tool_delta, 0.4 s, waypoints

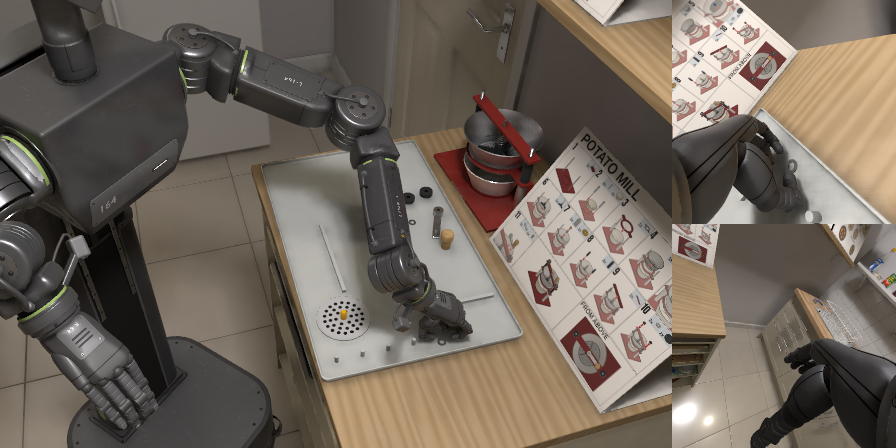R -254 694 428, 0 100 0, 84 0 -54, 81, tips 13 -10 103, 18 89 104, 3 90 105, -11 90 102, -24 88 86. L 197 1001 717, 0 100 0, -100 0 -2, 15, tips 14 -20 90, 14 -59 91, 5 -37 63, -8 -33 55, -18 -32 50. Base. Camera 1012, 0 70 71, 100 0 0

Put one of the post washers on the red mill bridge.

R500500500500500500500 L499500510500500500499t500500500i500500500m500500500r500499500l500500500 B500500500
